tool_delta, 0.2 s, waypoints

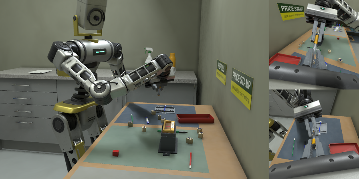R 128 225 1217, 2 62 79, 98 -16 11, 11. L 126 247 1264, 19 26 -95, -97 20 -14, 13. Base. Camera 1262, 0 20 98, 100 0 0

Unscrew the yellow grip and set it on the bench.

R500500499500500444489 L499499499500499500487
